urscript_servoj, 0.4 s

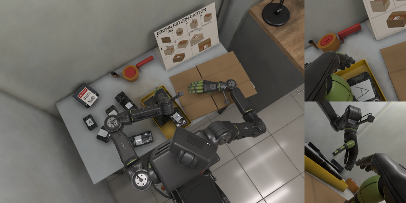R joints -29 49 24 103 147 -69 -102, 336 -305 72, 45 70 -55, 13 56 82, 96, tips 15 -14 120, 21 106 124, 4 106 125, -13 107 122, -28 104 102. L joints 86 2 -91 109 47 -91 115, 397 -134 99, 1 -26 -97, -100 -6 1, 96, tips 15 12 123, 21 -106 124, 4 -106 125, -12 -107 121, -27 -101 104. Torso joints 298. Base. Camera 17 92 1482, 27 -9 -96, -51 -86 -6
servoj([-0.5071, 0.8592, 0.4209, 1.8060, 2.5683, -1.2041, -1.7884]) # right
rq_move(0) # right
set_thumb([0.015, -0.014, 0.120]) # right
set_index([0.021, 0.106, 0.124]) # right
set_middle([0.004, 0.106, 0.125]) # right
set_ring([-0.013, 0.107, 0.122]) # right
set_little([-0.028, 0.104, 0.102]) # right
servoj([1.5086, 0.0402, -1.5869, 1.9076, 0.8249, -1.5894, 2.0146]) # left
rq_move(0) # left
set_thumb([0.015, 0.012, 0.123]) # left
set_index([0.021, -0.106, 0.124]) # left
set_middle([0.004, -0.106, 0.125]) # left
set_ring([-0.012, -0.107, 0.121]) # left
set_little([-0.027, -0.101, 0.104]) # left
set_torso([0.298])
set_base([0.000, 0.000, 0.0000])

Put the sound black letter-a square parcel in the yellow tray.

servoj([-0.5028, 0.8535, 0.4113, 1.7979, 2.5654, -1.2077, -1.7978]) # right
set_thumb([0.016, -0.016, 0.120]) # right
servoj([1.4972, 0.0419, -1.5900, 1.9084, 0.8133, -1.5890, 2.0140]) # left
set_little([-0.028, -0.104, 0.102]) # left
set_torso([0.305])
set_base([0.000, 0.000, -0.0001])
